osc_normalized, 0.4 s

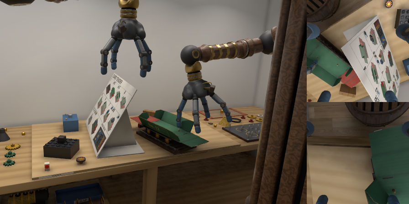R 433 -16 131, -19 -20 -96, 67 69 -27, 195, tips 0 -107 179, 107 0 179, -1 107 179, -107 0 179. L 492 305 348, 0 0 -100, -27 96 0, 174, tips 0 97 179, 97 0 179, 0 -97 179, -97 0 179. Base. Camera -449 611 479, 88 -39 -25, -40 -92 5

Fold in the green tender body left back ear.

[-0.033, 0.154, 0.185, 0.005, -0.002, 0.013, -0.99, 0.000, 0.000, 0.000, 0.000, 0.000, 0.000, 0.008, 0.001, -0.001, 0.000, 0.000, 0.000, -0.001, 0.002, 0.000, 0.000, 0.000, 0.000, -0.79, 0.000, 0.000, 0.000, 0.000, 0.000, 0.000, 0.000, 0.000, 0.000, 0.000, 0.000, 0.000, 0.000, 0.000, 0.000]
